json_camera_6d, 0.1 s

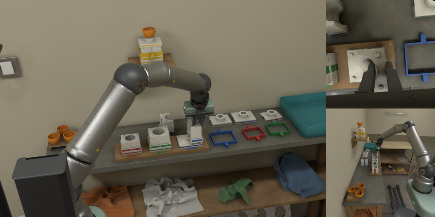R 139 63 1594, 1 69 73, 99 -12 10, 18. Base. Camera 936, -6 -87 -49
{"arm": {"position": [0.139, 0.063, 1.594], "rotation": [-0.155, -0.717, 0.680, 0.988, -0.116, 0.102], "gripper": 0.018}, "base": [0.000, 0.000, 0.000]}

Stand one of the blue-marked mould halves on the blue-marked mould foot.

{"arm": {"position": [0.139, 0.070, 1.598], "rotation": [-0.154, -0.717, 0.680, 0.988, -0.116, 0.100], "gripper": 0.009}, "base": [0.000, 0.000, 0.000]}
